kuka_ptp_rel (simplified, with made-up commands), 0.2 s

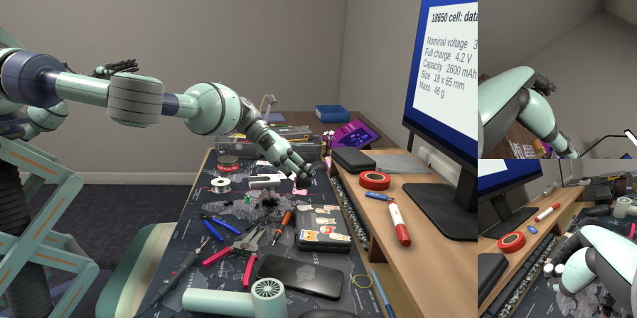R joints 76 69 -90 82 -148 88 -14, 557 -672 96, 55 -43 -71, -61 -79 0, 13, tips 15 31 124, 24 59 126, 7 60 125, -10 42 56. L joints 6 22 -17 141 13 -31 101, 471 69 304, 37 -91 17, -89 -40 -20, 96, tips 15 12 123, 21 -106 124, 4 -106 125, -13 -107 122. Torso joints 284. Camera -92 -1129 433, 64 68 -36, 73 -69 -2

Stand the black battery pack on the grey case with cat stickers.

R: PTP_REL {A1 -0.16, A2 6.11, A3 -0.17, A4 4.80, A5 -1.48, A6 -6.82, A7 -4.19}
R: GRIP(0.0)
